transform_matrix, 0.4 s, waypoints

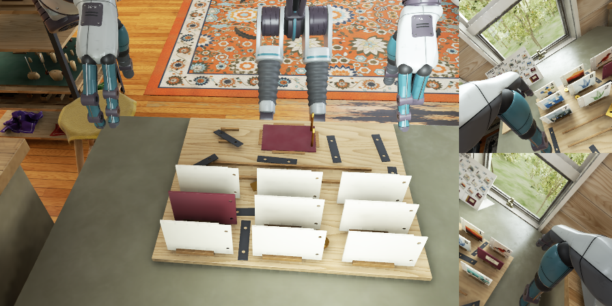R 699 -369 330, 0 0 -100, 100 0 0, 119, tips 21 -14 152, 30 130 154, 6 130 155. L 644 147 271, -1 0 -100, -100 0 1, 83, tips 22 14 152, 22 -124 154, 8 -55 93. Base. Camera 1301 -102 772, -71 -9 -70, -7 100 -5
right matrix: 0.000 1.000 -0.005 0.699 1.000 0.000 -0.001 -0.369 -0.001 -0.005 -1.000 0.330; gripper: 0.119; thumb: 0.021 -0.014 0.152; index: 0.030 0.130 0.154; middle: 0.006 0.130 0.155
left matrix: 0.000 -1.000 -0.006 0.644 -1.000 0.000 -0.001 0.147 0.001 0.006 -1.000 0.271; gripper: 0.083; thumb: 0.022 0.014 0.152; index: 0.022 -0.124 0.154; middle: 0.008 -0.055 0.093
base: 0.000 0.000 0.000

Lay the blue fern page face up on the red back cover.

right matrix: 0.000 1.000 0.001 0.697 1.000 0.000 -0.001 -0.369 -0.001 0.001 -1.000 0.332
left matrix: 0.001 -1.000 -0.001 0.641 -1.000 -0.001 0.000 0.147 0.000 0.001 -1.000 0.273; index: 0.022 -0.130 0.152; middle: 0.008 -0.054 0.093
base: -0.098 -0.010 -0.032
